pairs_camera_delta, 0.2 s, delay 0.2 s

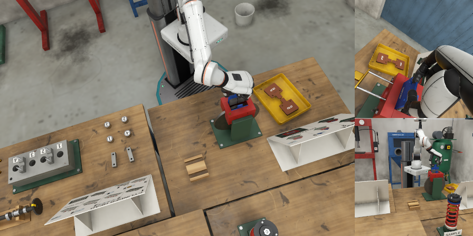R 270 -110 1244, 16 42 89, 96 -27 -5, 8, tips 24 45 154, 25 84 157, 9 64 89, -14 61 79, -31 59 72. Camera 1440, -14 -44 -89

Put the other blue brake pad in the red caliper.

position x=+5 y=+15 z=+36 rotation rx=-2.1 ry=+0.7 rz=+0.0 grip=-8 thumb thumb_x=+2 thumb_y=+14 thumb_z=-6 index index_x=+3 index_y=-15 index_z=-8 middle middle_x=+0 middle_y=+0 middle_z=+0 ring ring_x=+0 ring_y=+0 ring_z=+0 little little_x=+1 little_y=+0 little_z=+1
